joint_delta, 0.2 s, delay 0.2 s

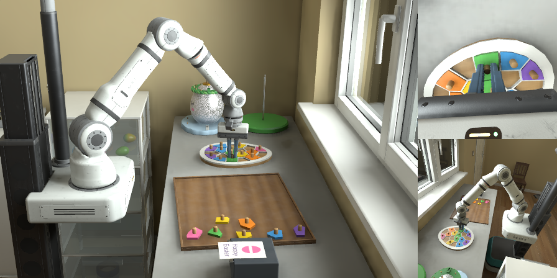R joints -30 37 102 0 41 -52, 529 273 39, -1 0 -100, -99 13 1, 11. Torso joints 409. Camera 407 -1610 809, 2 94 -35, 100 -2 0

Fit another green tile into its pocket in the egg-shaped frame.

R500504501500495500489
